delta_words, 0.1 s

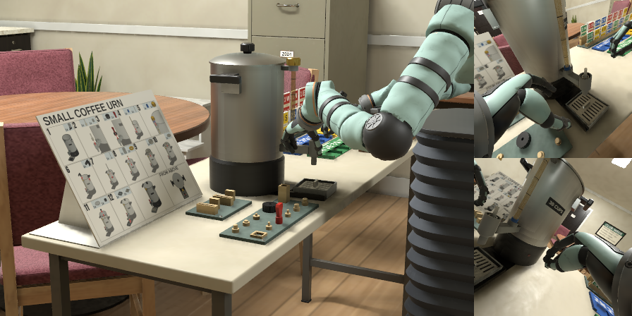R 244 416 1965, -52 84 -14, -84 -47 25, 0, tips 11 37 105, 21 40 102, 2 41 103. L 167 411 1752, 30 87 39, 80 0 -61, 59, tips 13 -4 105, 20 -76 105, 5 -75 105. Base. Camera 548, 0 24 97, 100 0 0

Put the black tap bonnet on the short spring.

R right 0t500499500i500500499m500500500 L left 29 down 27 near 27 tipnear 8 tipleft 6 close 7t500496500i500504500m500503500
